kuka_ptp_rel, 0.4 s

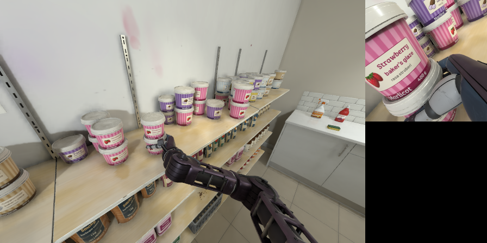R joints 58 29 -61 120 0 -76 143, 577 11 1366, 64 72 -26, 75 -67 0, 75, tips 13 -7 104, 17 82 106, 3 79 105, -11 78 102, -23 77 91. Torso joints 935. Base. Head -11 28. Camera 142 -19 1684, 87 -17 -47, -19 -98 0

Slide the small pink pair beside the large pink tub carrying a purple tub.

PTP_REL {A1 -0.45, A2 3.09, A3 0.44, A4 2.19, A5 1.65, A6 1.55, A7 -0.31}
GRIP(59.7)
SET_thumb({thumb_x -1.8, thumb_y 0.0, thumb_z 0.3})
